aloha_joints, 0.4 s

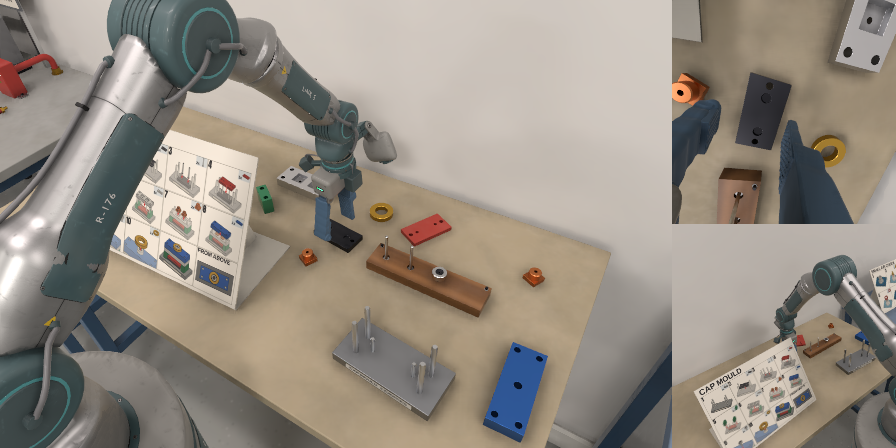R joints -16 50 89 -1 36 97, 649 171 49, 10 2 -100, 98 16 10, 68. Torso joints 246. Base. Camera 154 -426 758, 45 57 -69, 75 -66 -6
[-0.272, 0.871, 1.548, -0.015, 0.621, 1.689, 0.76, 0.246, 0.000, 0.000, 0.000]

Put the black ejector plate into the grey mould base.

[-0.281, 0.903, 1.539, -0.019, 0.600, 1.710, 0.76, 0.246, 0.000, 0.000, 0.000]
